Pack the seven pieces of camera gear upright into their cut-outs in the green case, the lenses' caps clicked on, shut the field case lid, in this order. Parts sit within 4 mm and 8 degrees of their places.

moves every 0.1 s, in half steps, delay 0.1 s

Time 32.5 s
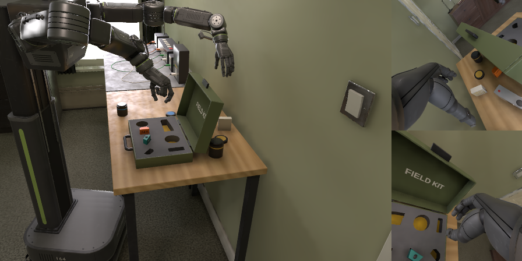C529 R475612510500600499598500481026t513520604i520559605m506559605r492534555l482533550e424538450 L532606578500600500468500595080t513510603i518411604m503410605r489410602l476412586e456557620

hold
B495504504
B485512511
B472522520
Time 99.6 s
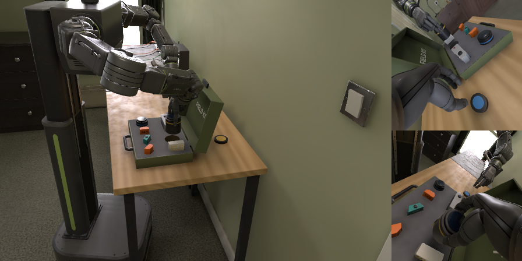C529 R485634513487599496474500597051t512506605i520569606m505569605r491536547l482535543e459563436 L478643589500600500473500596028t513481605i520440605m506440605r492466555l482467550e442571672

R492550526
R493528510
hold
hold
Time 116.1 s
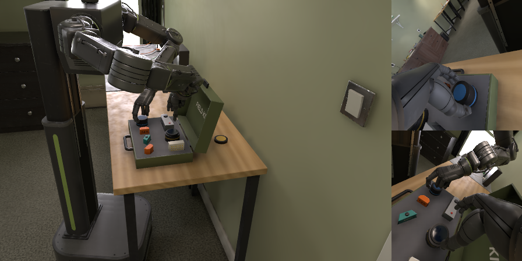C529 R485630518486599497474499596067t512499604i520579605m505579605r491533556l482532550e462562439 L451649547501600495549504587055t513495604i520427606m505426605r492466556l482467550e474592639

Lt500494500i500504500m500505500
hold
Lt500495500i500504500m500505500
Lt500496500i500504500m500505500
Lt500501500i500505500m500500501
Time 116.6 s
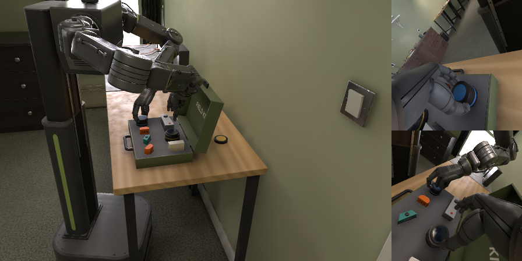C529 R485630518486599497474499596067t512499604i520579605m505579605r491533556l482532550e462562439 L451649547501600495549504587045t513489604i520431606m505431605r492466556l482467550e474592639

Lt500496500i500501500m500501500r500500499
Lt500490499i500503499m500504499r500500498l500500499
Lt501483498i499506499m500507498r500500497l500500498
Ll501500498
Lt501484497i499508499m500508498r500500498l501500498
L497498501r500500498l501500498
Lm500508499r500500498l500500498
L497496501r500500498l500500498
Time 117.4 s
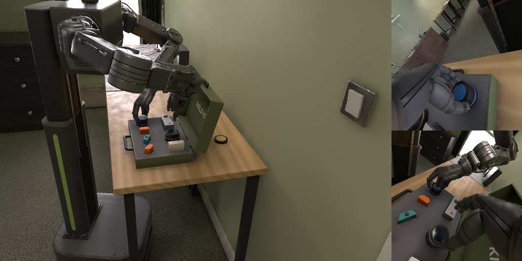C529 R485630518486599497474499596067t512499604i520579605m505579605r491533556l482532550e462562439 L451649547502600495549504587042t513488604i520433605m505432605r492467552l483467546e474592639

L497494501
Lt501485498r500500498l500500498
hold
hold
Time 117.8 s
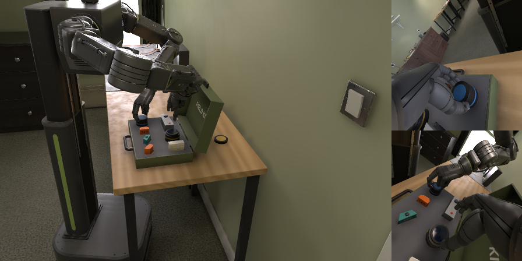C529 R485630518486599497474499596067t512499604i520579605m505579605r491533556l482532550e462562439 L451649547502600495549504587042t513488604i520433605m505432605r492467549l482467544e474591639

Lr500499499l500499499
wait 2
R503488488501506498500 L500500500
R509478472499514497500 L500502500499500497500t501488499i499506500m500506499r500499499l500499500
R518460447499526497500 L498504499t500496500i500502500m500502500r500500499l500499500
R526448428499534497500 Lt500501500i500499500m500499500r500501500l500501500
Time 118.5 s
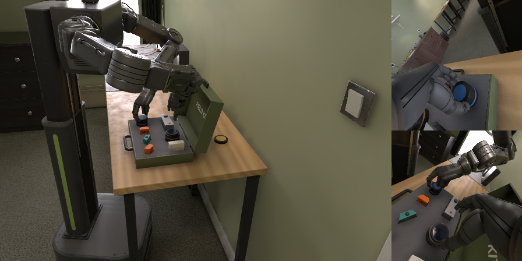C529 R486628515487599498478499598067t512499604i520579605m505579605r491533556l482532550e459561435 L451649547502600495549503587043t513488605i520433605m505432605r492465548l482465543e474592639

R532440416501542496500 L497500501t500501500i500499500m500499500r500501501l500501500
R536438409501546496500 L497494501t500501500i500498500m500498500
R541440405501548496500e423476457 L499482502t500502500i500497500m500497500e500498500
R547444407499548494500 L502468501t500506500i500494500m500494500r500500501l500500501e510482499
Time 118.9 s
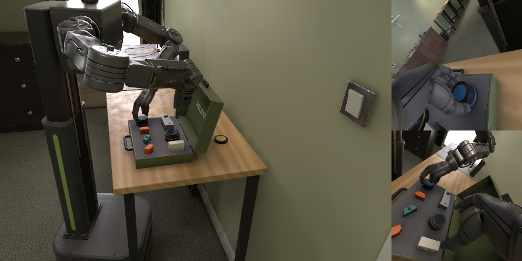C529 R490620503489599501498499600067t512499604i520579605m505579605r491533556l482532550e449558429 L451649546503600495549503587047t513490605i520431605m505431606r492466548l482466543e473592639

R556452408498548496500 L517450499r500500502l501501502
R565462409498548496500 L536438500r500499504l501501504
R576472411498546496500 L558436500r500500504
R584480412496546495500 L569442500r500501503
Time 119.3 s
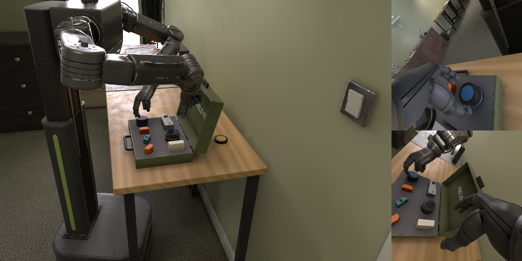C529 R499612488491600503525499597067t512499604i520579605m505579605r491533556l482532550e438555424 L453642546503600495549503587058t513496605i520425605m505425606r492466551l482467545e476587640

R589486415496548495500 L565458500r500500502l500500501
R592494419496548495500 L552474501l500500501
R588500424496548495500 L531488501r499500501l500500501
R588506429496548495500 Lr499500502l500500501
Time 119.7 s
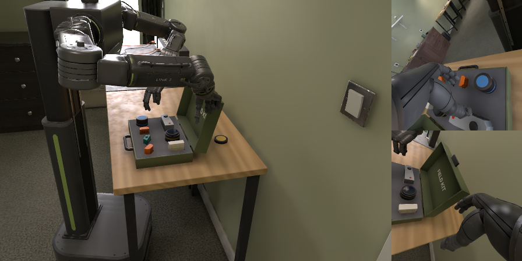C529 R514609473494600504550499586067t512499604i520579605m505579605r491533556l482532550e438555424 L464635546503600495549503587058t513496605i520425605m505425606r492466554l482467548e478581640

R585510434496548495500e535492516 Ll500500502
R581516439494548494500e535496516 L499498502
R577520441493548496500e540496519
R575522444493548496500e543500521
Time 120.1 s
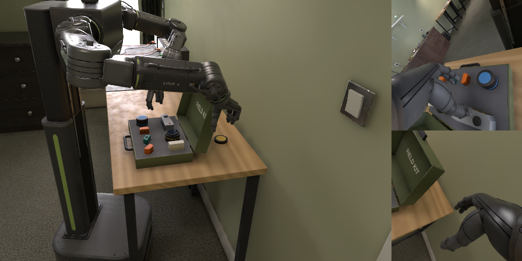C529 R528611461497600504572500570067t512499604i520579605m505579605r491533556l482532550e443555426 L466634546503600495549503587058t513496605i520425605m505425606r491466556l482467550e479580640

R576522442495546497500
R576520442495542497500
R565516449495530497500
R548512460497520498500
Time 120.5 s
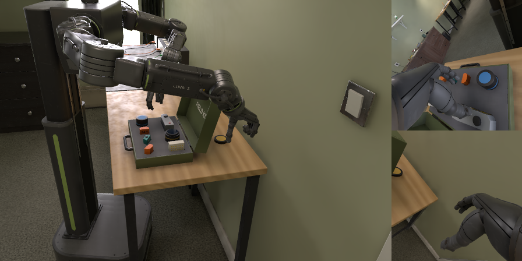C529 R541614450499600502587500548067t512499604i520579605m505579605r491533556l482532550e449555429 L466634546503600495549503587058t513496605i520425605m505425606r491466556l482467550e479580640

R527506477
R511502491
hold
hold
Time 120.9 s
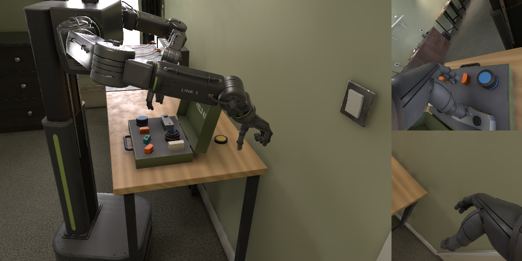C529 R547616445500600501591500541067t512499604i520579605m505579605r491533556l482532550e454556432 L466634546503600495549503587058t513496605i520425605m505425606r491466556l482467550e479580640

R498498503498500499500
hold
hold
hold
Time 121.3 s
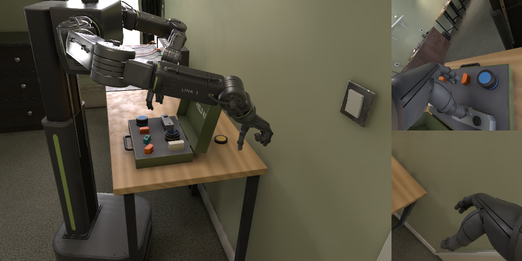C529 R547616445500600500591500541067t512499604i520579605m505579605r491533556l482532550e454556432 L466634546503600495549503587058t513496605i520425605m505425606r491466556l482467550e479580640

hold
hold
R499496504
R498496506
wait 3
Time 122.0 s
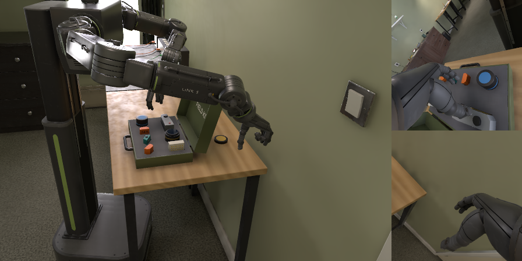C529 R547616445500600500591500541067t512499604i520579605m505579605r491533556l482532550e454556432 L466634546503600495549503587058t513496605i520425605m505425606r491466556l482467550e479580640

hold
B498498500
B492492500
B484483500
B475474500
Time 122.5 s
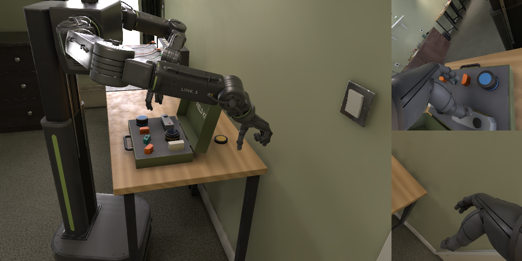C529 R546616444500600500591500541067t512499604i520579605m505579605r491533556l482532550e453556431 L465634545502600494549504587058t513496605i520425605m505425606r491466556l482467550e478580639

B467466499
B461460499
R495500497 B457455499
B454452499
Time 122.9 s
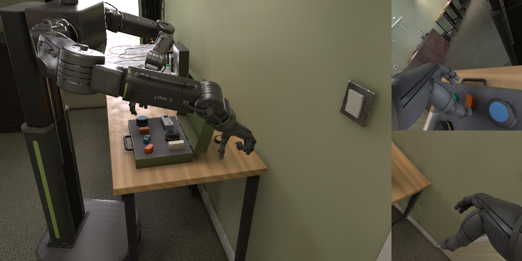C529 R530616429500600500592500540067t512499604i520579605m505579605r491533556l482532550e439556418 L449634530503600495549503587058t513496605i520425605m505425606r491466556l482467550e465580627

B452450499
B453451499
B455453499
B459458499
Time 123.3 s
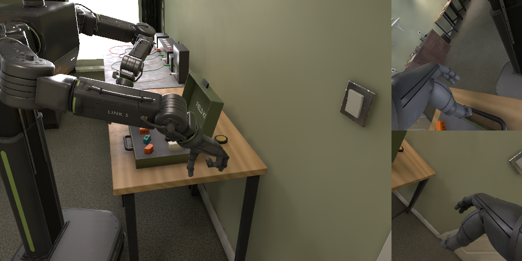C529 R510616409500600500592500540067t512499604i520579605m505579605r491533556l482532550e419556399 L429634511503600495550503587058t513496605i520425605m505425606r491466556l482467550e445580607

B464464499
B472471500
B480479500
B489488500
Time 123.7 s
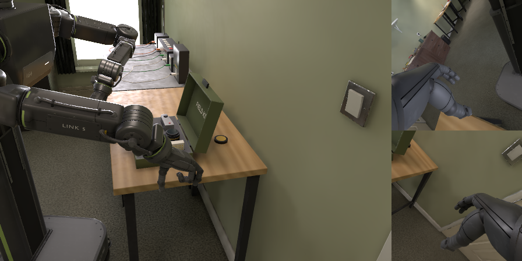C529 R495616396500600500592500540067t512499604i520579605m505579605r491533556l482532550e403556385 L414634497503600495550503587058t513496605i520425605m505425606r491466556l482467550e429580593

B496495501
B499496505
B500491512
B499485520
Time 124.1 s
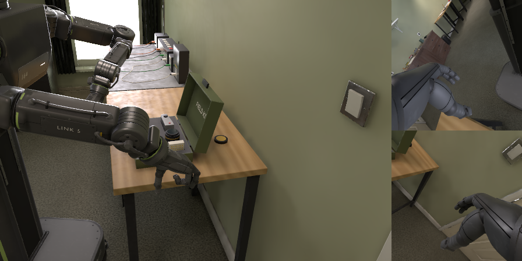C529 R495616395500600500591500541067t512499604i520579605m505579605r491533556l482532550e401556382 L413634496502600495549503587058t513496605i520425605m505425606r491466556l482467550e425580590

B499480527
B498475534
B498470541
B498465547
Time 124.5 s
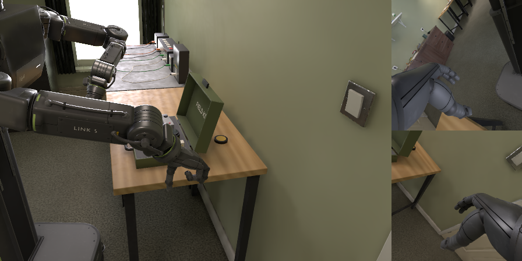C529 R501616399500600500588500548067t512499604i520579605m505579605r491533556l482532550e408556378 L412634492503600495542503591058t513496605i520425605m505425606r491466556l482467550e418580588

B499460553
L498500499 B499456559
B499453565
B499449569
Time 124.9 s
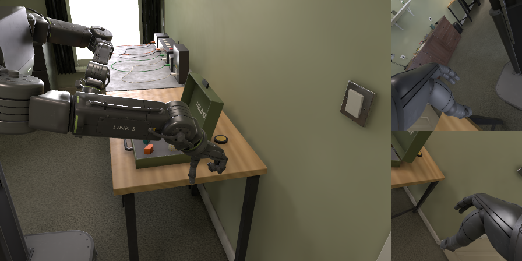C529 R514616408500600500579500561067t512499604i520579605m505579605r491533556l482532550e424556373 L411634487504600496527503596058t513496605i520425605m505425606r491466556l482467550e403580582

B499446573
B500443577
B500440581
B500437584
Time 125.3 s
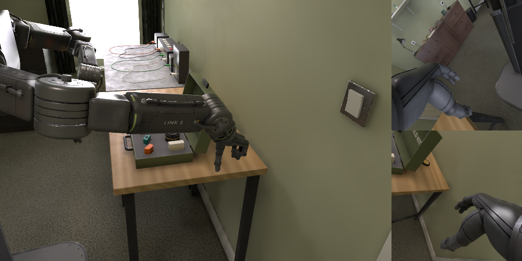C529 R531616427500600500562500578067t512499604i520579605m505579605r491533556l482532550e455556371 L412634478505600497503503600058t513496605i520425605m505425606r491466556l482467550e379580567

B499436586
B500435588
B500435589
B500434590
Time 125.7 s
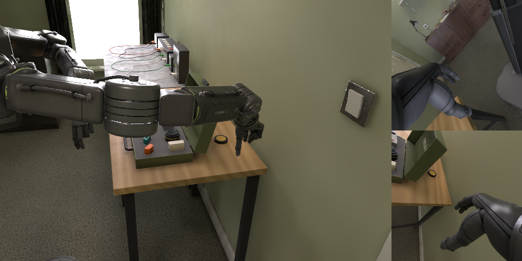C529 R541616445500600500544500590067t512499604i520579605m505579605r491533556l482532550e475556374 L414634470505600498481503598058t513496605i520425605m505425606r491466556l482467550e365580553

B500434590
B500434589
B500435588
B500437586
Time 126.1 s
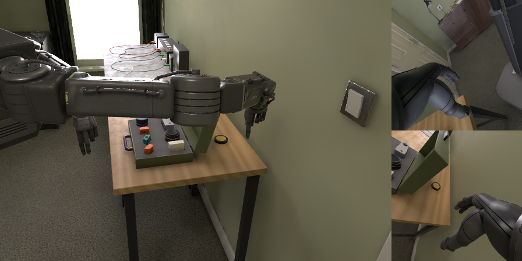C529 R548616471500600500519500598067t512499604i520579605m505579605r491533556l482532550e503556385 L419634462506600499457503590058t513496605i520425605m505425606r491466556l482467550e351580529

B500438583
B500441580
B499443577
B499446573
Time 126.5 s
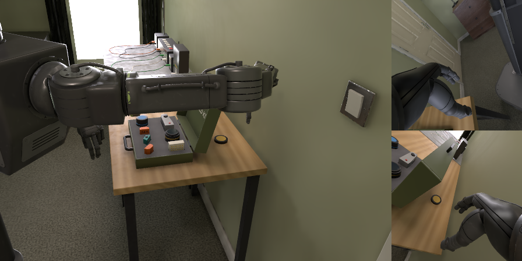C529 R549616495500600500496500600067t512499604i520579605m505579605r491533556l482532550e525556401 L426634456506600501437503578058t513496605i520425605m505425606r491466556l482467550e343580505

B499449568
B499453564
B499458558
B499462552
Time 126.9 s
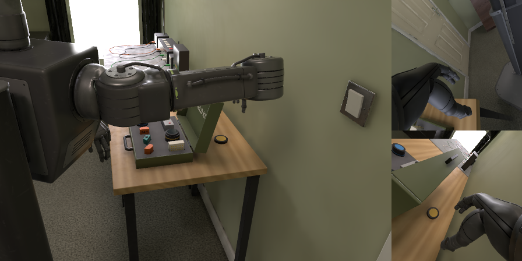C529 R545616514500600500476500597067t512499604i520579605m505579605r491533556l482532550e540556418 L432634452505600502423503564058t513496605i520425605m505425606r491466556l482467550e341580484

B499466546
B499471540
B499476533
B499481526
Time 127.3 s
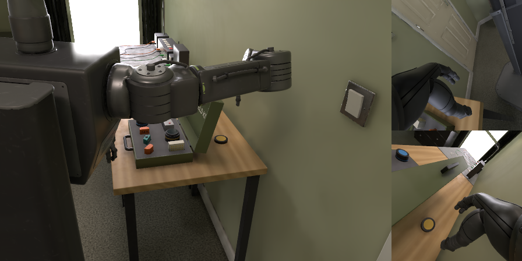C529 R540616527500600500463500593067t512499604i520579605m505579605r491533556l482532550e549556434 L436634450505600502415503553058t513496605i520425605m505425606r491466556l482467550e342580467

B499486519
B499491512
hold
hold
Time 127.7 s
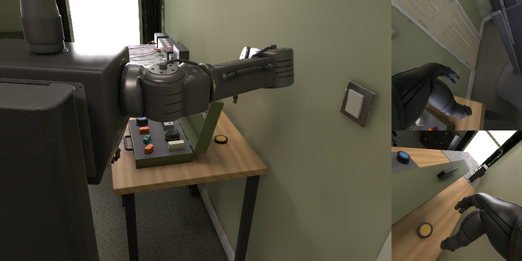C529 R539616531500600500460500592067t512499604i520579605m505579605r491533556l482532550e551556437 L438634450505600503413503550058t513496605i520425605m505425606r491466556l482467550e343580463

hold
hold
hold
R499496497m500501500
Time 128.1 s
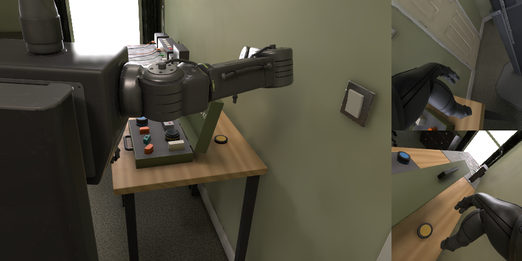C529 R538616531500600500460500592067t512499604i520579605m505579605r491533556l482532550e551556437 L437634450505600503413503550058t513496605i520425605m505425606r491466556l482467550e343580463

R503482492t500499500i499501500
R510468485
R527464470i500501500
R540474454
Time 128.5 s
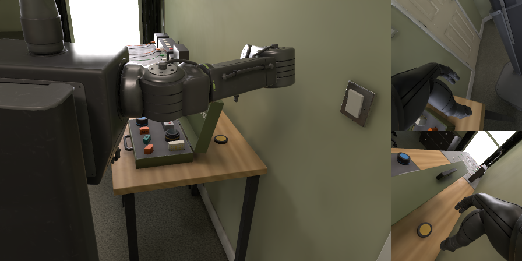C529 R540613530500600500460500592069t512498604i520580605m506580605r491533556l482532550e552556436 L438634450505600503413503550058t513496605i520425605m505425606r491466556l482467550e343580463

R539506444
R529542445
R515578467
R504598498
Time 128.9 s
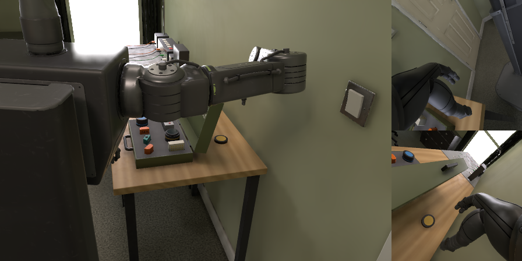C529 R546617521500600500460500592069t512498604i520580605m506580605r491533556l482532550e557557428 L438634450505600503413503550058t513496605i520425605m505425606r491466556l482467550e343580463

R500608536e464544562
R500610562
R496612567
R490614558
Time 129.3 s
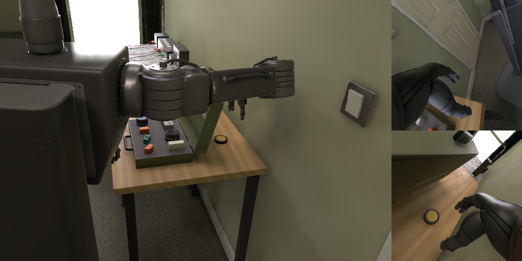C529 R546633527499600499460500591069t512498604i520580605m506580605r491533556l482532550e553563435 L438634450505600503413503550058t513496605i520425605m505425606r491466556l482467550e343580463

R481614536
R476608518
R474590502
R478568497
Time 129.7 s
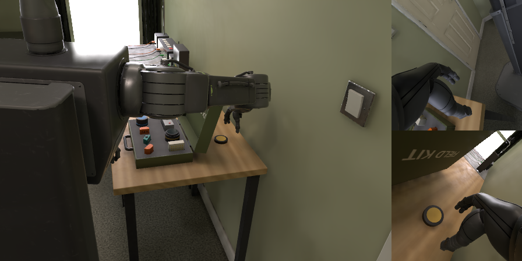C529 R544651534499600500460500592069t512498604i520580605m506580605r491533556l482532550e541576446 L438634450505600503413503550058t513496605i520425605m505425606r491466556l482467550e343580463

R484540495
hold
hold
hold
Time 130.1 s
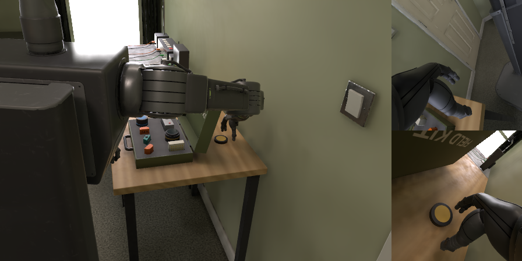C529 R542659533500600500460500592069t512498604i520580605m506580605r491533556l482532550e537583448 L438634450505600503413503550058t513496605i520425605m505425606r491466556l482467550e343580463

hold
R487498501
R477500506
R467504510
R465508510
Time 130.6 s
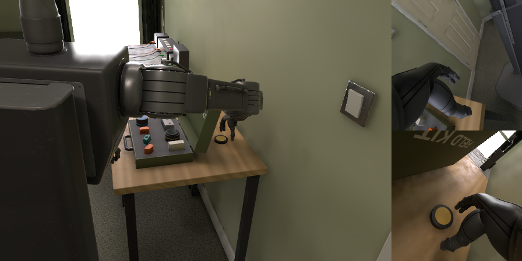C529 R540659534500600500460500592069t512498604i520580605m506580605r491533556l482532550e536583449 L438634450505600503413503550058t513496605i520425605m505425606r491466556l482467550e343580463

R471516505
R477524499t500503500i500497500m500497500
R486528493t500504500i500498500m500498500
R488526492t500509501i500496501m500496500r500501498l500501499
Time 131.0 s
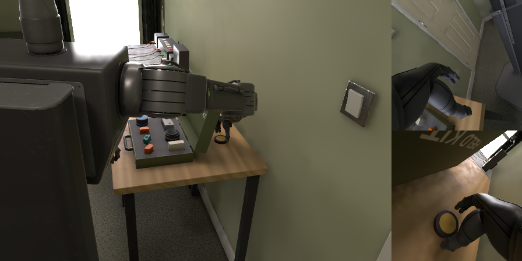C529 R535663536500600500460500592065t512501604i520578605m505578605r491533556l482532550e533585450 L437634450505600503413503550058t513496605i520425605m505425606r491466556l482467550e343580463

Rt500502500i500499500m500499500r500501500l501500500
Rt500499500i500499500
R497500498r500500501
Rt500501500i500499500m500497500
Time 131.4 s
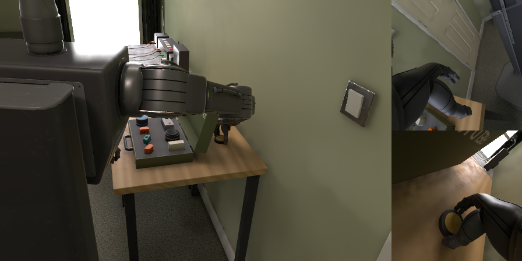C529 R535665535500600500460500592061t512503605i520577606m505577605r491534555l483533550e532587450 L437634450505600503413503550058t513496605i520425605m505425606r491466556l482467550e343580463

Rt500504500i500496500m500495500
Rm500495500
Rt500504500i500496500m500495500
Rt500499500i500496500m500499500
Ri500496500
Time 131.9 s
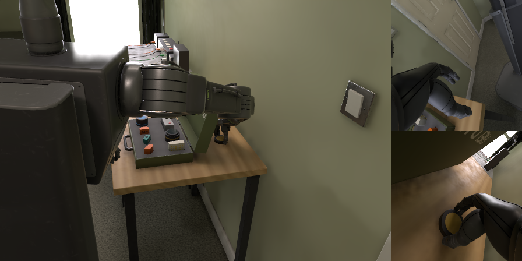C529 R535665535500600500460500592054t512505605i520572606m505572605r491534556l483533550e531587451 L437634450505600503413503550058t513496605i520425605m505425606r491466556l482467550e343580463

Rt500501500i500501500m500499500
Rt501509500i500499500m500496500r500500499l500500499
Rt501515499i499496499m500494499r500500497l500500498
Rt501516499i499493500m500492499
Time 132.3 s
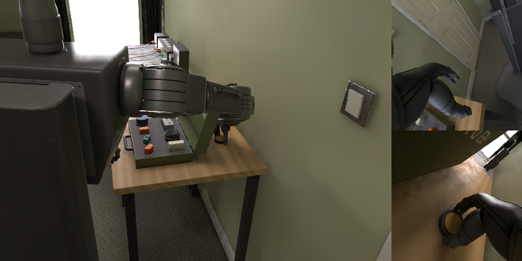C529 R535665535500600500460500592052t513507605i520571605m505571605r492534554l482533549e531587451 L437634450505600503413503550058t513496605i520425605m505425606r491466556l482467550e343580463

Ri499493500l501500498
Rt500515499i499490500m500490499r500500498l501500498
Rr500500498
Ri500491499r500500498l500500498
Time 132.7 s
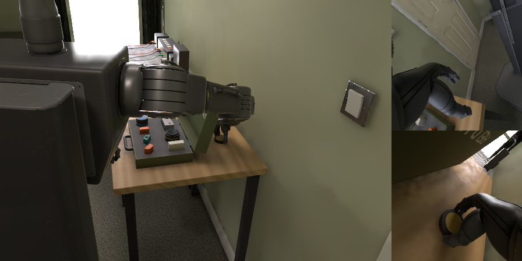C529 R535665535500600500460500592051t513507605i520570606m505570605r492534552l483533547e531587451 L437634450505600503413503550058t513496605i520425605m505425606r491466556l482467550e343580463

hold
Rt501516498i499493499r500500498l500500498
hold
R501488496
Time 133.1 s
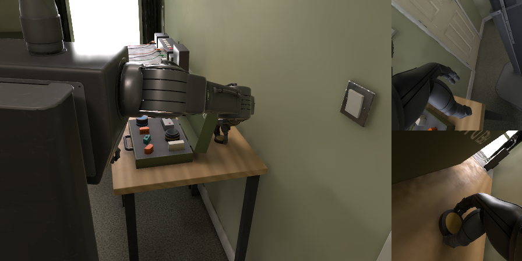C529 R535665535500600500460500592051t512507604i520570605m505570606r492534550l482533545e531587451 L437634450505600503413503550058t513496605i520425605m505425606r491466556l482467550e343580463

R508474496m500492498r500501498l500501499e516478498
R519458482
R533448457
R543452423
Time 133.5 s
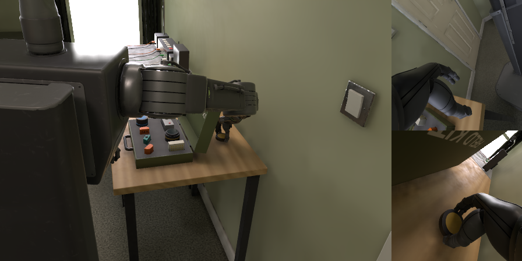C529 R536661534500600500460500592051t513507604i520570605m505570605r492534548l482534544e534584450 L437634450505600503413503550058t513496605i520425605m505425606r491466556l482467550e343580463

R549464393
R543474373500498500500
R532480361e582450386
R509474360e569444388
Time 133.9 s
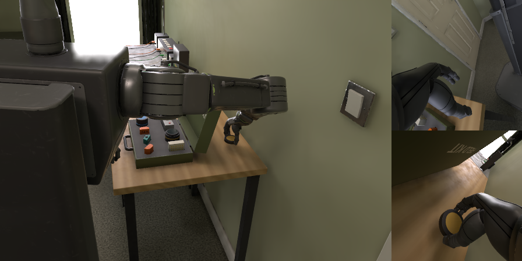C529 R544656518501600501460500592051t513507604i520570605m505570605r492534548l482534544e550575436 L438634450505600503413503550058t513496605i520425605m505425606r491466556l482467550e343580463

R484468360499498502500e557442392
R457460366
R437454374
R419450387499498502500
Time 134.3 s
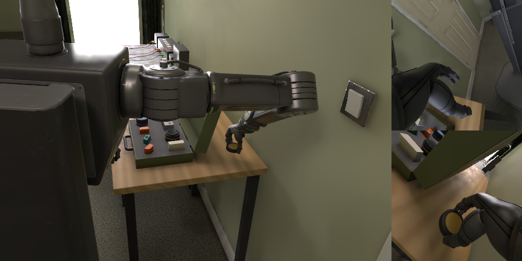C529 R542651495501600501459500591051t513507604i520570605m505570605r492534548l482534544e561565417 L438634450505600502413503550058t513496605i520425605m505425606r491466556l482467550e343580463

R407446398499498502500
R393444415
R383444437
R377448469
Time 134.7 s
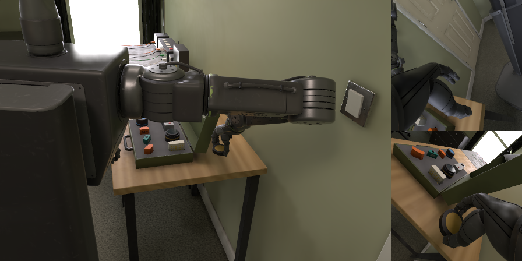C529 R526642479500600500458500591051t513507604i520570605m505570605r492534548l482534544e564562401 L438634450505600503413503550058t513496605i520425605m505425606r491466556l482467550e343580463

R375454508
R378462544
R386470576
R395478594e459492643
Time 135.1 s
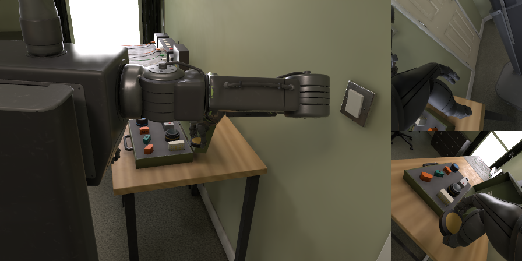C529 R507635481500600500458500591051t513507604i520570605m505570605r492534548l482534544e563562406 L438634450505600503413503550058t513496605i520425605m505425606r491466556l482467550e343580463

R404486606502498501500
R414494613502496501500
R426506619502492501500
R443520616502490501500
